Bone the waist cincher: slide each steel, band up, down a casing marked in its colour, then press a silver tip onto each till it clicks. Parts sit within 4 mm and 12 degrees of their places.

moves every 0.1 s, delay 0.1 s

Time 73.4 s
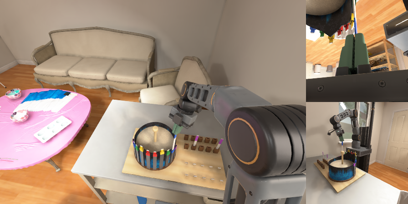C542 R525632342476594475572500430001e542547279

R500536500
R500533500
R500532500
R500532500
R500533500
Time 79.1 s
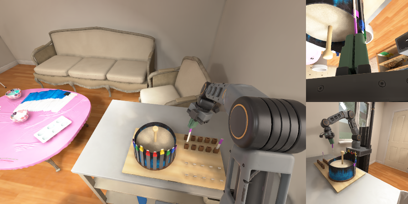C542 R544638355474595481558500419001e549553290

R469487486500469500500
R472490487500474500500
R479496490499484500500
R486501493499493500500
R494504497
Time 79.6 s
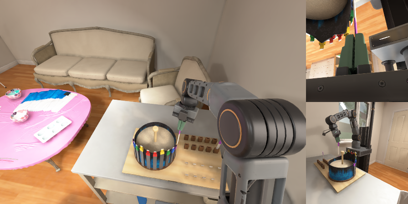C542 R530633349485595471588500452001e542551286

R498504499
hold
hold
hold
R501503501
R501506501499500501500
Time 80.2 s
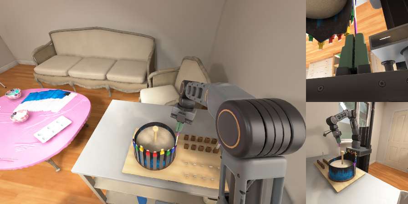C542 R529635348485594471588500453001e542551287

R501512501
R500518501
R500527500
R500535500
R501542500
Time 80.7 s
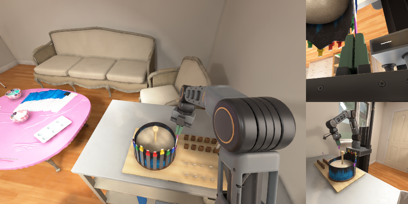C542 R529643349484594470588500453001e542553291

R500544500
R500541500
R500535500
R501525500
R500514500501500500519
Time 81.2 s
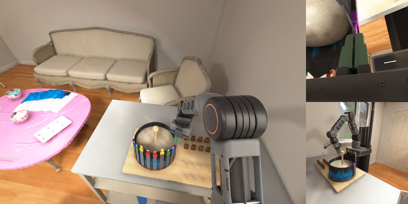C542 R530664349484594470588500453001e541561301

R500506500
R500502500
hold
R500501500
hold
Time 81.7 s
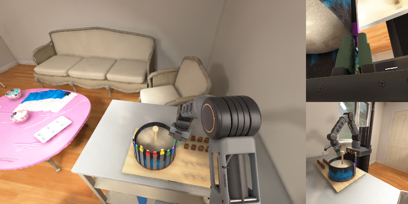C542 R530668349484594471588500453012e541562303

hold
hold
hold
R500491500
R502482500500499500500
R508480501500494500500
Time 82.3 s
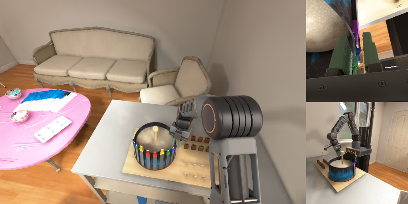C542 R530666348484594471588500453019e541562302

R517483502500488499500
R529490503500479499500
R539495503500471500500
R543499504500466500500
R542499505500464499500
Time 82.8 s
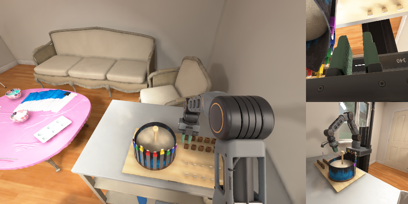C542 R544660350495594467599501487019e544560300

R540499505500464499500
R539498505500464499500
R539499505501463499500
R539499505501463500500
R539498506500463500500
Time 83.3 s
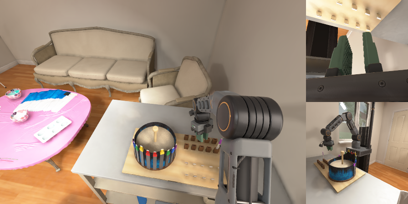C542 R565659352517594472586500552019e549560300

R539498507500464499500
R540498507501464499500
R541498506501465499500
R539498506501469500500
R534500506500475500500
